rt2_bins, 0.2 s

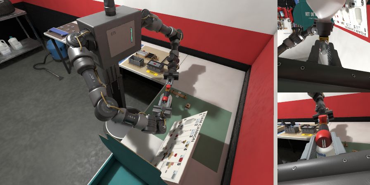R 501 6 222, -42 91 2, 90 42 15, 36. L 436 143 225, 43 -90 -3, 89 42 19, 20. Base. Camera 775 -519 907, -48 49 -73, 72 69 -1

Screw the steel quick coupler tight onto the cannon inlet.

0 128 128 128 128 128 128 192 128 128 128 168 51 118 221 128 128 128
